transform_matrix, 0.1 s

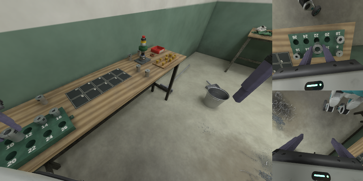R 399 -299 326, 0 0 -100, 0 100 0, 128. L 212 545 140, 0 0 -100, -87 49 0, 43. Base. Camera 150 17 539, 70 15 -70, 21 -98 0
right matrix: -1.000 0.001 0.001 0.399 0.001 1.000 0.001 -0.299 -0.001 0.001 -1.000 0.326; gripper: 0.128
left matrix: -0.486 -0.874 -0.003 0.212 -0.874 0.486 -0.002 0.545 0.003 0.002 -1.000 0.140; gripper: 0.043
base: 0.000 0.000 0.000

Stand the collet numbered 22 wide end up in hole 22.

left matrix: -0.486 -0.874 -0.003 0.212 -0.874 0.486 -0.001 0.542 0.003 0.002 -1.000 0.137; gripper: 0.033
